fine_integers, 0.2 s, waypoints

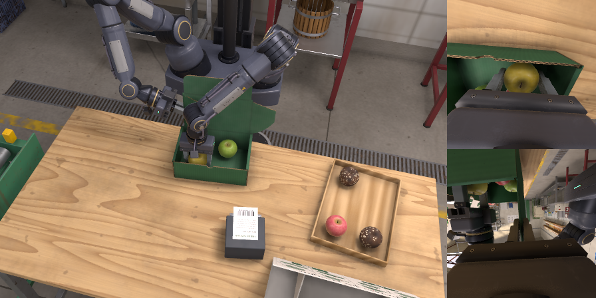R 370 -62 168, 0 94 -34, -100 -1 -2, 8. L 487 -16 53, -1 0 -100, 4 -100 0, 67. Base. Camera 1391 218 1246, -63 -10 -77, -18 98 2
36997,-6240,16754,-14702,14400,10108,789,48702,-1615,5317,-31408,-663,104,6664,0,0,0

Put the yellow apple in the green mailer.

37014,-6261,16712,-14740,14404,10097,700,48715,-1549,3193,-31359,-665,-10,8164,5,-6,-4
